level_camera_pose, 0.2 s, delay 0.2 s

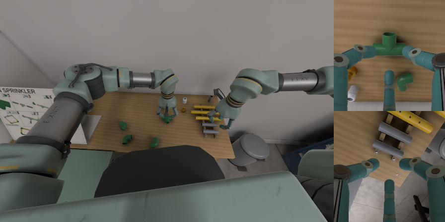R 248 458 285, 1 100 6, 99 0 -15, 37, tips 0 -27 147, 23 13 147, -23 13 147. L 3 529 381, 0 100 0, -89 0 -45, 47, tips 0 31 147, 27 -15 146, -27 -16 147. Base. Head -7 53. Camera 598, 0 80 60, 100 0 0
R562614321501600506599500485037t500500500i500500500m500500500 L501632345500600500411500455047t500500500i500500500m500500500 B500500500 E500500

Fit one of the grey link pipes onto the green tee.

R562617321501600508598498520037 L501632345500600500411500455048t500501501i500500501m499500500
